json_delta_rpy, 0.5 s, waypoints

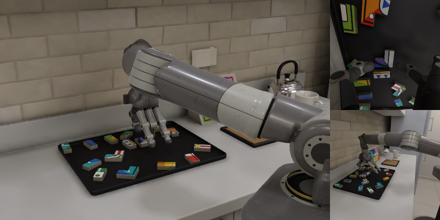R 701 -231 40, -4 2 -100, -90 43 4, 52, tips 0 -38 160, 30 124 157, 0 37 163, -30 124 157. Base. Camera -93 733 562, 55 -76 -33, -81 -58 -1

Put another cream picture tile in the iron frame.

{"arm": {"position": {"x": 1.5, "y": 2.2, "z": -20.7}, "thumb": {"thumb_x": 0.0, "thumb_y": -0.1, "thumb_z": -0.1}, "index": {"index_x": 0.0, "index_y": -0.3, "index_z": 0.2}, "middle": {"middle_x": 0.0, "middle_y": -0.6, "middle_z": -0.1}, "ring": {"ring_x": 0.0, "ring_y": -0.3, "ring_z": 0.2}}}
